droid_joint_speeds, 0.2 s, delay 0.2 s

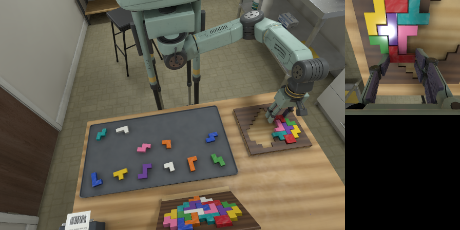R joints -95 103 81 95 77 97 -1, 590 371 41, 0 0 -100, -2 -100 0, 52. Torso joints 589. Base. Camera 942 -56 704, -56 0 -83, 14 98 -10

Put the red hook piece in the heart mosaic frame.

[0.00, 0.00, 0.00, 0.00, 0.00, 0.00, 0.00, 0.63, 0.000, 0.000, 0.000, 0.00]
